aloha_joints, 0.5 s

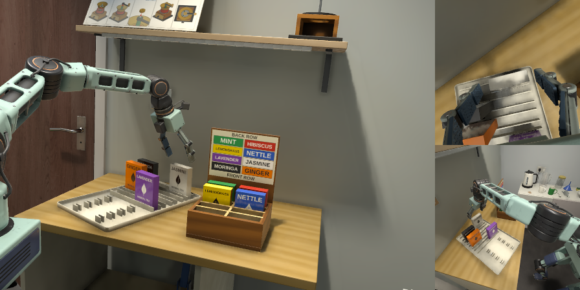R joints -8 68 -73 65 -110 -59 -18, 709 -321 165, 37 -28 -89, -60 -80 1, 102. Torso joints 374. Base. Camera -654 -468 503, 98 1 -21, 3 -100 8
[-0.142, 1.180, -1.273, 1.131, -1.914, -1.025, -0.317, 0.74, 0.374, 0.000, 0.000, 0.000]

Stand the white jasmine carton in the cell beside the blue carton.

[-0.130, 1.217, -1.243, 1.136, -1.887, -0.981, -0.333, 0.74, 0.374, 0.000, 0.000, 0.000]
